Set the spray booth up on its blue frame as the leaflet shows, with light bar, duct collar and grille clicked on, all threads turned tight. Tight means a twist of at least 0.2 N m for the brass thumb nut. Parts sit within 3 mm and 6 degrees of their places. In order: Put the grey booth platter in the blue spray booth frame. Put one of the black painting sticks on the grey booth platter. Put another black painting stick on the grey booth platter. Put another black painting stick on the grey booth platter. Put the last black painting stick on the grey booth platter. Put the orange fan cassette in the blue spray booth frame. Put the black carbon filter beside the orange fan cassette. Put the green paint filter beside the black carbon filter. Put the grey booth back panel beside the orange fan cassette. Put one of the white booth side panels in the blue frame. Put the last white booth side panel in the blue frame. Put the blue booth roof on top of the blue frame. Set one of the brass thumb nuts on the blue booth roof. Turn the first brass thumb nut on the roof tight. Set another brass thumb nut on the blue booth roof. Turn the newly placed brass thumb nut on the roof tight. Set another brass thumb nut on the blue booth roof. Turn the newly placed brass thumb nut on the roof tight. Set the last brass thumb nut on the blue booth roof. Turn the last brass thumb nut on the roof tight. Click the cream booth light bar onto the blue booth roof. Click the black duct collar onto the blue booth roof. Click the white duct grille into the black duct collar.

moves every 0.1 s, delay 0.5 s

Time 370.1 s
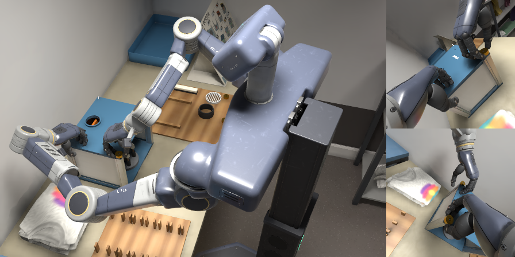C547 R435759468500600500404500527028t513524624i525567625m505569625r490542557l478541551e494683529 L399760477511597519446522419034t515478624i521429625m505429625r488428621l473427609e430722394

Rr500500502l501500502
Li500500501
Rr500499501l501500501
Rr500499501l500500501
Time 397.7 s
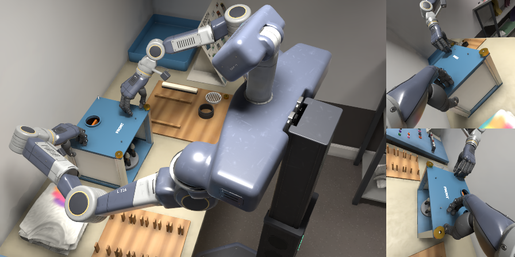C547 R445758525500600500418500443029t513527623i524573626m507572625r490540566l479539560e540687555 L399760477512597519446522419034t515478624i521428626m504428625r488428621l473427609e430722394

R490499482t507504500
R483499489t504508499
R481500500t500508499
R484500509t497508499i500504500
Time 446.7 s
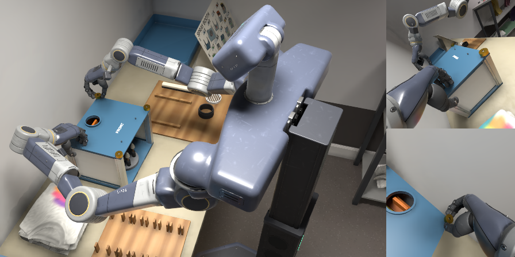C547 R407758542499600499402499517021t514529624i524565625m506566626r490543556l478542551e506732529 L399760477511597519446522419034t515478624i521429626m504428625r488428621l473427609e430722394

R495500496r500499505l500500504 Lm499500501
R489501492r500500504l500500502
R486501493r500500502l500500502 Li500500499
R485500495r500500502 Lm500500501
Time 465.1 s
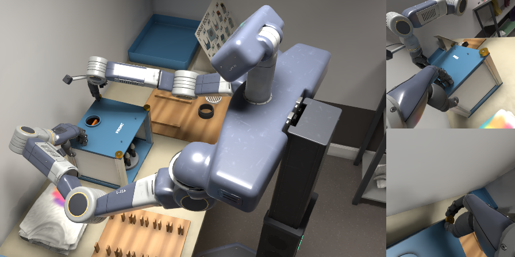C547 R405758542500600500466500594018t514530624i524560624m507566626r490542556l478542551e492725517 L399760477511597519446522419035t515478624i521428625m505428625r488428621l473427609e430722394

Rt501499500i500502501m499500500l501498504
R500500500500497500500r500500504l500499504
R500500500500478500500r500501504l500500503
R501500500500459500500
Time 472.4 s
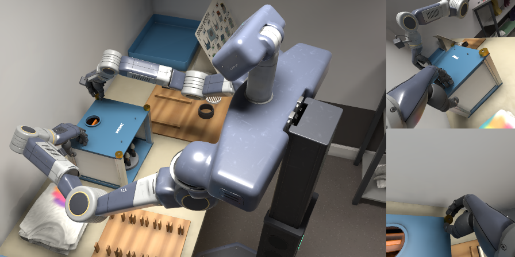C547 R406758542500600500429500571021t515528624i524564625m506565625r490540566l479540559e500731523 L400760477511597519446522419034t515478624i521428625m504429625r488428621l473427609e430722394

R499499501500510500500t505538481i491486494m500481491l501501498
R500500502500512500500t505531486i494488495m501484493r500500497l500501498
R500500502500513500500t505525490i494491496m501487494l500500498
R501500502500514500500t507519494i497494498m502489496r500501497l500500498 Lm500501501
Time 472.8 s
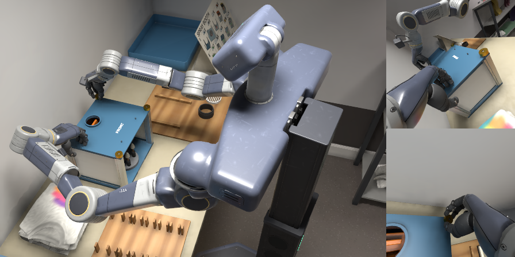C547 R406758542500600500430500571011t515532624i530555624m505561624r490540563l479540556e500731523 L399760477511597519446522419034t515478624i521429625m504428625r488428621l473427609e430722394

R501500502500514500500t507516495i497495498m500491496l500501498
R501500502500514500500t508515496i498495499m500491497
R501500501500513500500r499501499l500501499
R502500501500513500500t510521493i497493497m500489495 Lm499501501
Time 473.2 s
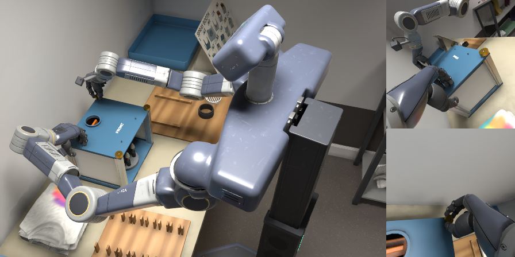C547 R406758542500600500440500580013t512531624i525557624m505563625r490540559l479541554e497729521 L399760477511597519446522419034t515478624i521429625m504428626r488428621l473427609e430722394

R502501501500513500500t511524492i497491497m499487495r500501499
R502501501500508499500m499487494r500501499
R502500501500503499500t513528489i497489495m499485493
Rt514528489m499484493
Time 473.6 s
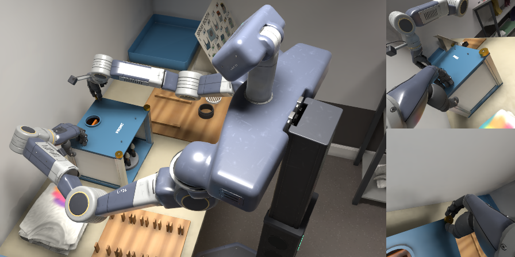C547 R406758542500600500458500591016t510530624i525559625m506563626r490541557l478542552e494727518 L399760477511597519446522419034t515478624i521429625m504428626r488428621l473427609e430722394

Rt514527490i497489496 Li500499500
Rt514529488i497488495
Rt514530487i497487495m500483492
Rt514529488m500484493
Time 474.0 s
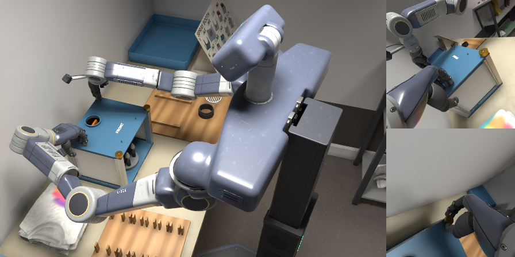C547 R405758542500600500470500595015t509530624i524558625m506563626r490543556l478542551e491725515 L399760477511597519446522419034t515478624i521429625m504428625r488428621l473427609e430722394

Rt514528489i496488495
Rt511521493i497491497m499488495 Lm500502500
Rt504507498i499497499m500496498
Rt500499500i501500500m500501500
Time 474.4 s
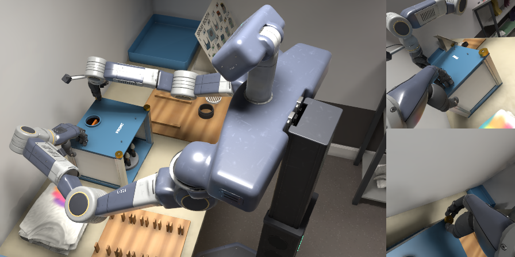C547 R406758542500600500470500595015t511531624i525558625m506563625r490543556l478542551e491725515 L399760477511597519446522419034t515478624i521428625m504428625r488428621l473427609e430722394

Rt500498500i500502500m500502500 Li500501500
Rt501497500i500504500m500503500 Lm501502501
Rt501497500i500504500m500504500
Rt503494500i500510500m500506500r500500503l501498502
Rt503496500i499508500r500499504l500499503
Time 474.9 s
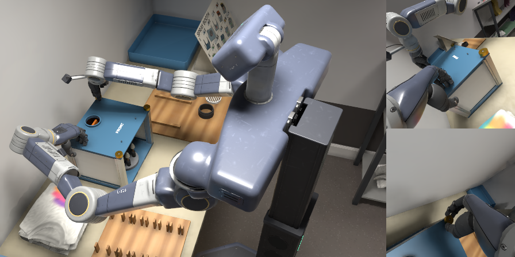C547 R406758542500600500470500596016t510530624i525559625m506564626r490543556l478542551e491724515 L399760477511597519446522419034t515478624i521428625m504428625r488428621l473427609e430722394

Rt503498500r500498507l501498506
Ri499501500l500499504
Rr500501503l500500503
Rr500500502l500500502
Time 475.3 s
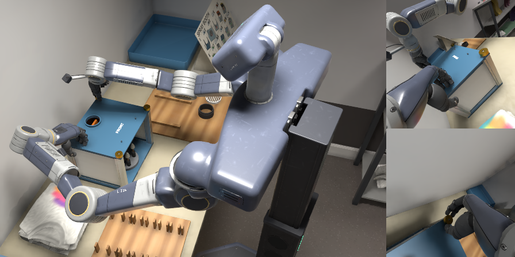C547 R406758543500600500471500596024t511526624i526564625m506568626r490543556l478542551e491724515 L399760477511597519446522419034t515478624i521429625m504429625r488428621l473427609e430722394

R501500500r500500502 Li500500501
Rr500499502 Lm500501502
Rl500500501
R501499500 L501506499
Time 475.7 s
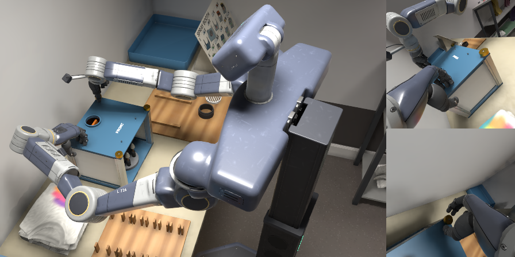C547 R406758542500600500471500596033t514523624i524571625m506571626r490541563l478540557e491724515 L399760477511597519446522419034t515478624i521429625m504429625r488428621l473427609e430722394

R501492500 L501500499
R500484500t501499500i499501500 L501491498
R501477500 L502478499i500500499m499502500
R503473500i500501500 L503469499499499500500m500500499
R508479504500501500500 L506474493499496500500
R513491509500503500500 L509482488498493500500m500499499
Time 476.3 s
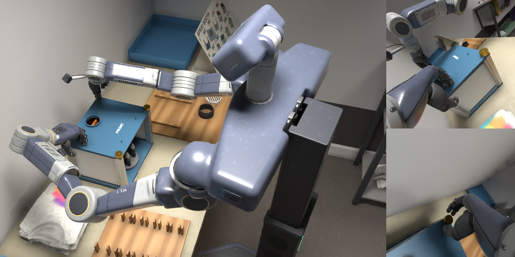C547 R406758542500600500471500596033t514523624i524571625m506571626r490540566l478540559e491724516 L399760477511598519446522419034t515478624i521429626m504428626r488428621l473427609e430722394

R520503516500505500500e511507513 L512490482497489500500e503505470
R527512523500506500500 L514494477497485501500
R532516527500507500500 L516495475497484500500
R536517530500508500500 L517495475496483500500
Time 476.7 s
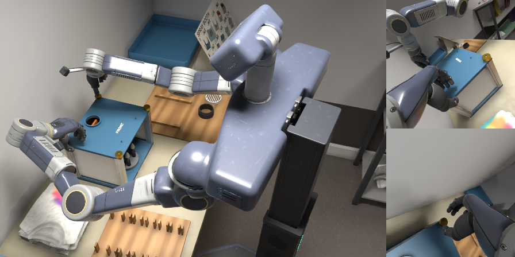C547 R406748543500600500471500596034t515522624i524571625m506571626r490540566l478540559e490720517 L399751476511598517447520418033t515478624i521429625m504430626r488428621l473427609e429719391

R537518532500508500500 L517495474496483500500
R537519532500508500500 L517495474496483500500e513503468
R537519531500508500500 L517495474496483500500
R537518531500508500500 L516494474496483500500
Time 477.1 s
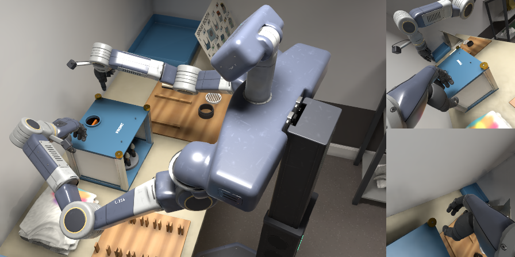C547 R416751551500600500479500598034t515522624i524572625m506571626r490540566l478540559e498727523 L404747467507599515464516408034t515478624i521429625m504429625r488428621l473427609e432723375

R537518531500508500500e524512509 L516494474496483500500
R536518531500508500500e523510508 L516495474496484500500
R536518531500508500500e521510506 L516495474496484500500
R537518531500509500500e520509504 L515496475496484500500
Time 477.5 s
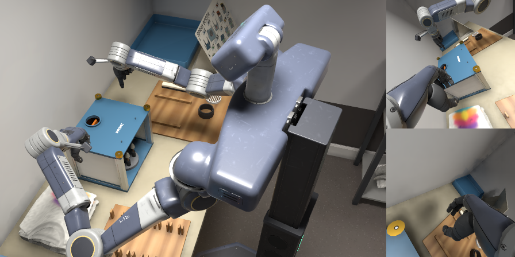C547 R432759565500600500491500600034t515522624i524572625m506571626r490540566l478540559e509736529 L411745456503599510489511401034t515478624i521429625m504429625r488428621l473427609e438725360

R537518531500509500500e519508503 L512496480497487500500
R536518531501508500500e518507503 L510497485498490500500
R536518532501508500500 L507498489498493500500
R536518531500508500500 L504498493498496500500
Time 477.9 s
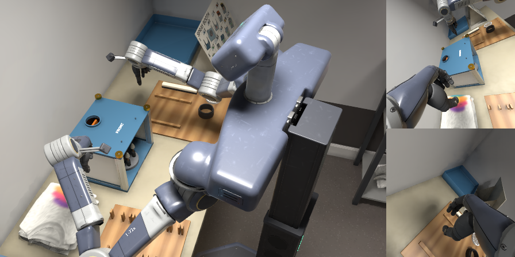C547 R447767579500600500503500600034t515522624i524572625m506571626r490540566l478540559e520741532 L418742444501600505515505401034t515478624i521429625m504429625r488428621l473427609e445726348

R535517530500508500500 L503498496499498500500
R533517528500508500500 L503499497
R527517522500506500500 L502500498500499500500
R519518515501504500500
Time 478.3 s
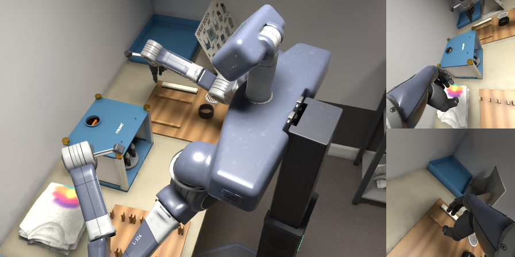C547 R463775593500600500516500599034t515522624i524572625m506571626r490540566l478540559e529745533 L422741435500600502533502406034t515478624i521429625m504429625r488428621l473427609e449725343

R511521508
R504523502
R501518500
R500512499
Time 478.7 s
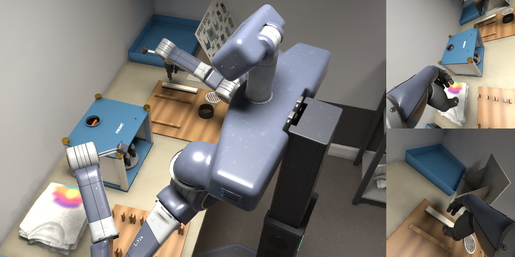C547 R478783606500600499528501596034t515522624i524572625m506571626r490540566l478540559e534746534 L423741434500600500536500407034t515478624i521429625m504429625r488428621l473427609e450725342

R501507499
R501504499
hold
hold
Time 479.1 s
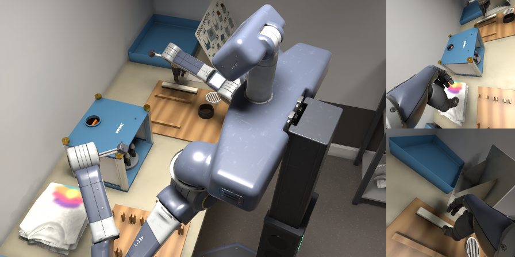C547 R482793609500600500530500595034t515522624i524572625m506571626r490540566l478540559e535748532 L423741434500600500537500407034t515478624i521429625m504429625r488428621l473427609e450725342

hold
hold
hold
hold
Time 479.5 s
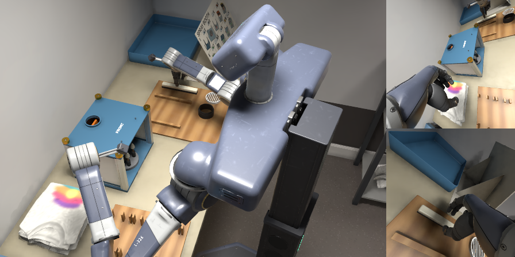C547 R482796609500600500530500595034t515522624i524572625m506571626r490540566l478540559e535748532 L423741434500600500537500407034t515478624i521429625m504429625r488428621l473427609e450725342

hold
R501499499
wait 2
R503504499
R504509499
R503513499e501500501
R501513499500500500500
R501510499
R501507499
R501505499
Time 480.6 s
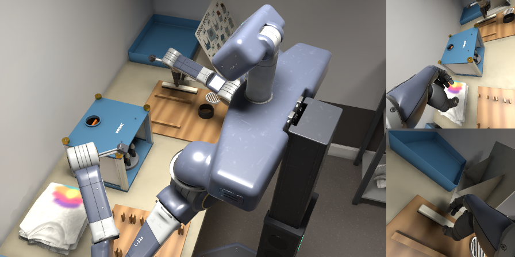C547 R483797609500600500530500595034t515522624i524572625m506571626r490540566l478540559e535749531 L423741434500600500537500407034t515478624i521429625m504429625r488428621l473427609e450725342

R501503499
hold
hold
Rt500503500i500496500m500495499
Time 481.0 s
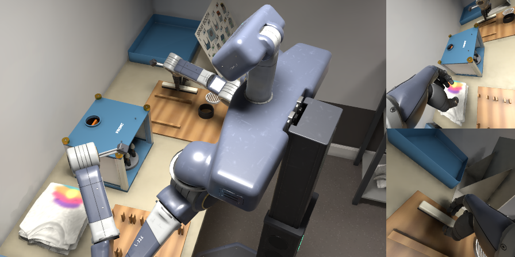C547 R483803609500600500530500595034t515522624i524572625m506571626r490540566l478540559e535749531 L423741434500600500537500407034t515478624i521429625m504429625r488428621l473427609e450725342

Rt500504500
Ri500496500m500495500
Rt500503500i500496500m500496500
Rt500503500i500496500m500496500
Ri500496500m500495500
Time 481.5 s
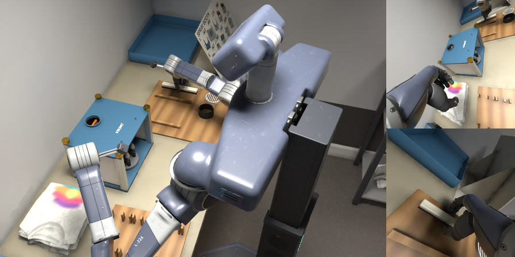C547 R483804609500600500530500595034t515522624i524571625m506571626r490540566l478540559e535749531 L423741434500600500537500407034t515478624i521429625m504429625r488428621l473427609e450725342

Rt500503500i500496500
Rt500503500i500496500m501500500
Rt500498500i500495500
Rt500506499i499497499m500496498
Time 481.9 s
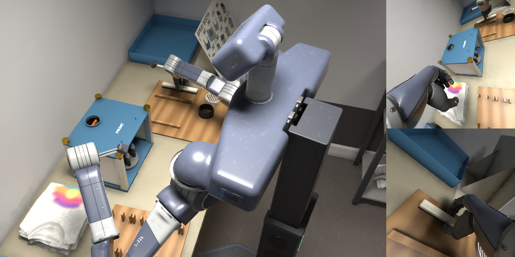C547 R483804609500600500530500595024t515526624i524566625m506565625r490540566l478540559e535749531 L423741434500600500537500407034t515478624i521429625m504429625r488428621l473427609e450725342

Rt501519494i498492497m499489496r500500498l501500498
Rt503532488i497487494m499485493r500500497
Rt504533486i498486494m499485493l501500497
Rt504532487i498485494m499484493r500500497
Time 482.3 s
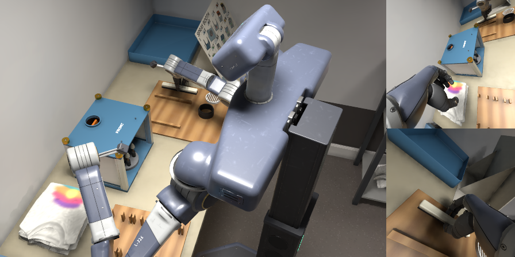C547 R483804609500600500530500595020t515528624i524562626m506563626r490540566l478540559e535749531 L423741434500600500537500407034t515478624i521429625m504429625r488428621l473427609e450725342

Rr500500497l500500498
Rr500500497l500500498
Rr500500497l500501498
R501498500
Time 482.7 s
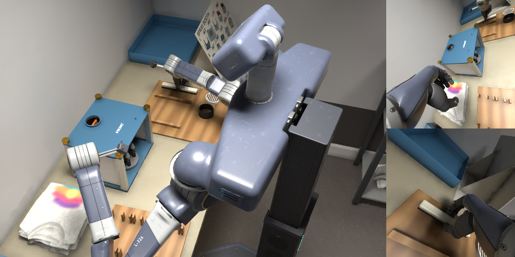C547 R483804609500600500530500595016t515529624i523561625m506561625r490540564l479540557e535749531 L423741434500600500537500407034t515478624i521429625m504429625r488428621l473427609e450725342

R501492500r500501497l500501498
R500483499
R500473496500499500500
R498466493500496500500r499501499l500501498
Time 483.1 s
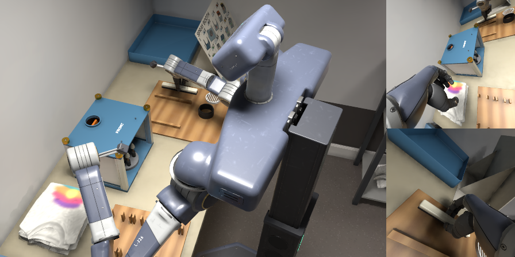C547 R483804609500600500530500595016t515530624i524561625m506561625r490540560l479540555e535749531 L423741434500600500537500407034t515478624i521429625m504429625r488428621l473427609e450725342

R494465483500491500500
R491466472500487500500
R488465466500484500500m499484492r500502499e509506496
R487464465499483500500
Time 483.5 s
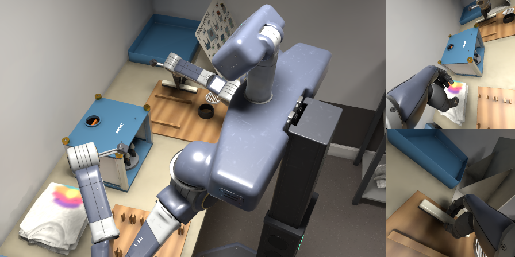C547 R483799609500600500530500595016t515530624i524561625m506561625r490541557l478541552e536749531 L423741434500600500537500407034t515478624i521429625m504429625r488428621l473427609e450725342

R487464464499483500500
R487464463500482500500
R486466462500482499500
R485469460499482499500
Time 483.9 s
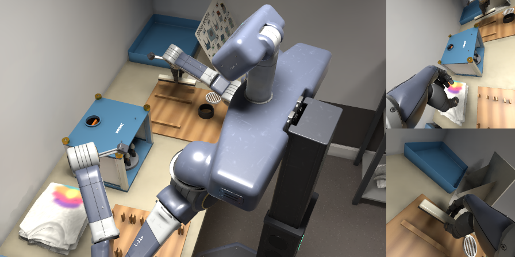C547 R479784600500600501515499599016t515530624i524561625m506560625r490542556l478542551e540752529 L423741434500600500537500407034t515478624i521429625m504429625r488428621l473427609e450725342

R484471458499481500500e495495504
R484474457499481500500e494495505
R484478456499482500500e491495503
R483481454500482500500e489496502
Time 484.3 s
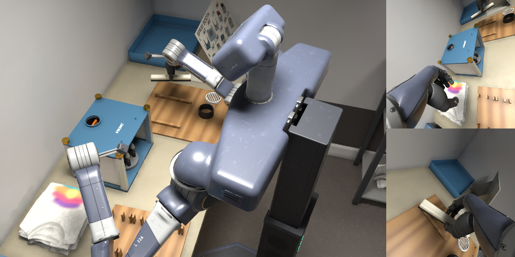C547 R473768584500600501489499599016t515530624i524561625m506560625r490543556l478542551e541752529 L423741434500600500537500407034t515478624i521429625m504429625r488428621l473427609e450725342

R482484453500482500500
R482487452499482500500
R482489451499482500500
R482491451500482500500
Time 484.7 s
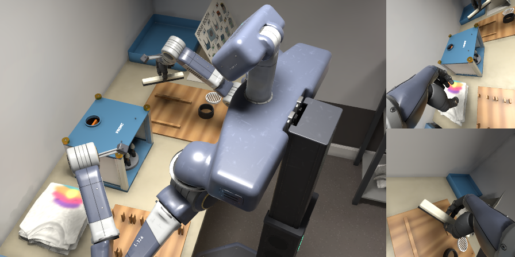C547 R466756566500600500461500592016t515530624i524561625m506560625r490543556l478542551e538751530 L423741434500600500537500407034t515478624i521429625m504429625r488428621l473427609e450725342

R482492452500482500500e483494498
R483492452499483500500e482493499
R483492452499483500500e480493497
R482492452500483500500e478493495
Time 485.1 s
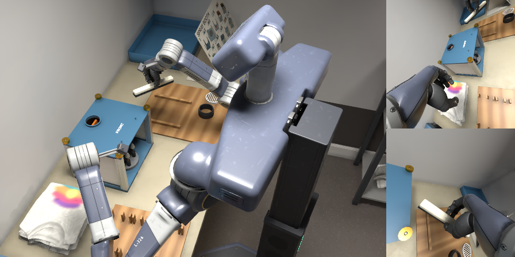C547 R458749545500600501438500578016t515530624i524561625m506560625r490543556l478542551e532750529 L423741434500600500537500407034t515478624i521429625m504429625r488428621l473427609e450725342

R483493454500484501500e478492494
R485494458499485501500
R489498468499488500500
R493504479500492500500
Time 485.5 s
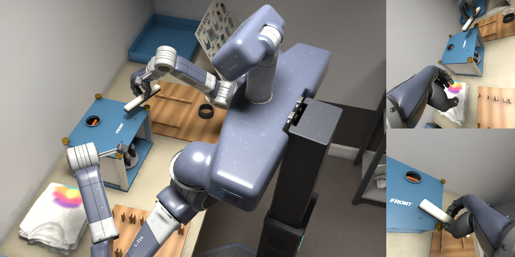C547 R449746523500600501419500559016t515530624i524561625m506560625r490543556l478542551e523747528 L423741434500600500537500407034t515478624i521429625m504429625r488428621l473427609e450725342

R497514489500496500500
R500521496499498501500
R502519500
R502513500
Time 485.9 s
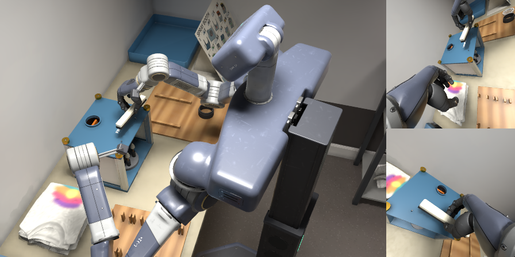C547 R441744504500600500407500538016t515530624i524561625m506560625r490543556l478542551e515744525 L423741433500600500537500407034t515478624i521429625m504429625r488428621l473427609e450725342

R501507500
R501504501
R501502501
hold
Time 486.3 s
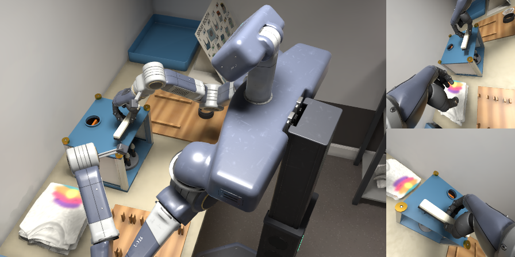C547 R440750499500600500405500532016t515530624i524561625m506560625r490543556l478542551e518748523 L423741433500600500537500407034t515478624i521429625m504429625r488428621l473427609e450725342

hold
hold
hold
Rt502531487
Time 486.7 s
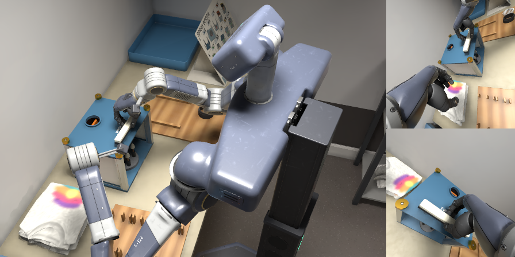C547 R440754499500600500405500532016t515530624i524561625m506560625r490543556l478542551e520750522 L423741433500600500537500407034t515478624i521429625m504429625r488428621l473427609e450725342

hold
hold
hold
hold
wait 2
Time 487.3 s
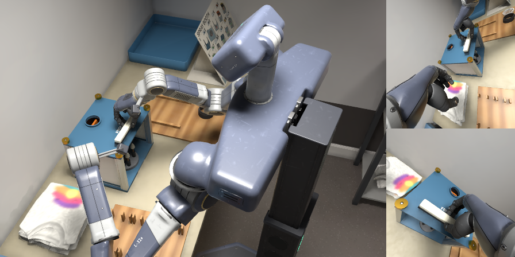C547 R440754499500600500405500532016t515530624i524561625m506561625r490543556l478542551e520750522 L423741433500600500537500407034t515478624i521429625m504429625r488428621l473427609e450725342

R502500501501500500500
R502501501502500500500
R501502501502499500500
R501502500
R501502500
R501501500
R502501500
hold
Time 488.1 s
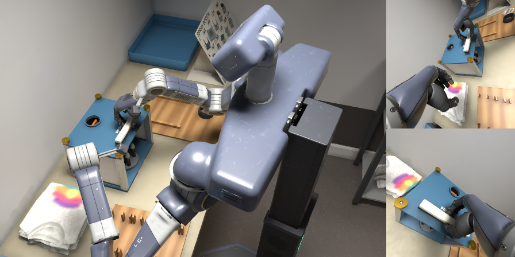C547 R440754500500600502405499532016t515530624i524561625m506561625r490543556l478542551e520750522 L423741433500600500537500407034t515478624i521429625m504429625r488428621l473427609e450725342

R502500500
R502500501
hold
R500501501t503531487i498486495m499483491
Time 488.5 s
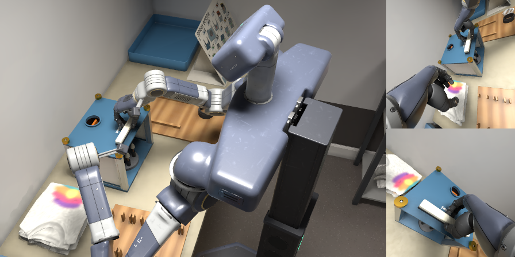C547 R440755500500600502405499531016t515530624i524561625m506561625r490543556l478542551e520750522 L423741433500600500537500407034t515478624i521429625m504429625r488428621l473427609e450725342

R500501500
R501500499
R502500499
R503500499
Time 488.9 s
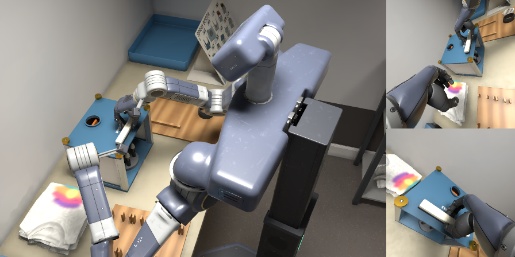C547 R440756500500600502405499531016t515530624i524561625m506561625r490543556l478542551e521751522 L423741433500600500537500407034t515478624i521429625m504429625r488428621l473427609e450725342

R503500500
R502500501
R502500501
R502500500
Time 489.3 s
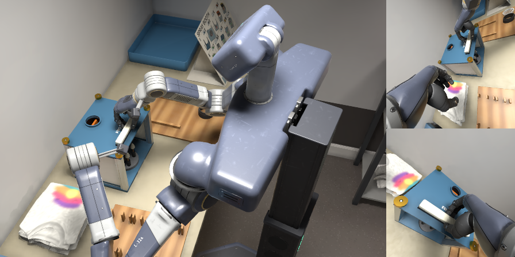C547 R439756500500600502405499531016t515530624i524561625m507560625r490543556l478542551e521751521 L423741433500600500537500407034t515478624i521429625m504429625r488428621l473427609e450725342

R501500500
hold
hold
hold
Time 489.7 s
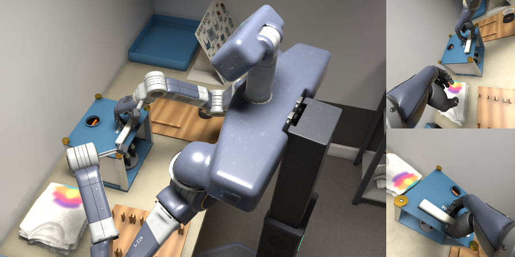C547 R440757500500600502405499531016t515530624i524561625m507561625r490543556l478542551e521751521 L423741433500600500537500407034t515478624i521429625m504429625r488428621l473427609e450725342

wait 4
R502503500
R502506500
R502509500e505502501
R502511500
R502513500
R501515500t504531487i497485494m499484493
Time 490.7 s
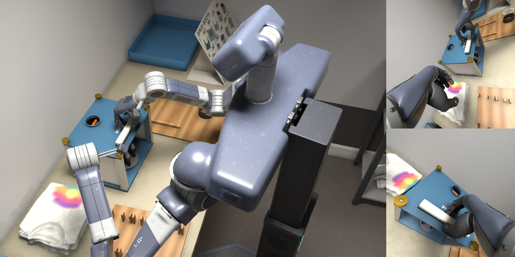C547 R440757500500600502405499531015t515530624i524561625m507560625r490543556l478542551e521751521 L423741433500600500537500407034t515478624i521429625m504429625r488428621l473427609e450725342

R501515500
R502514500
R502510500
R502506499
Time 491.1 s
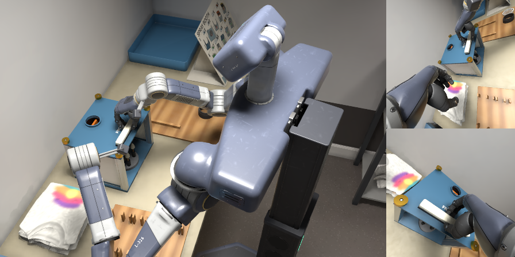C547 R440757500498600503405497531015t515530624i524561625m507560624r490543556l478542551e522751522 L423741433500600500537500407034t515478624i521429625m504429625r488428621l473427609e450725342

R502502499
R502499499
R502498499
R502497499
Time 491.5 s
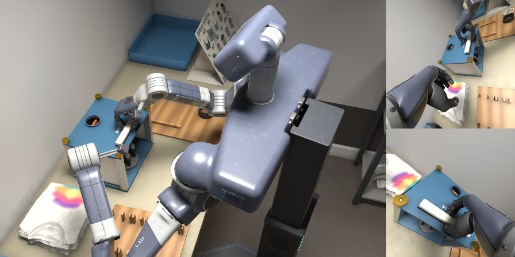C547 R439758500498600503405497531015t516529624i524560624m508560624r490543556l478542551e522751522 L423741433500600500537500407034t515478624i521429625m504429625r488428621l473427609e450725342

hold
R502497499
hold
hold
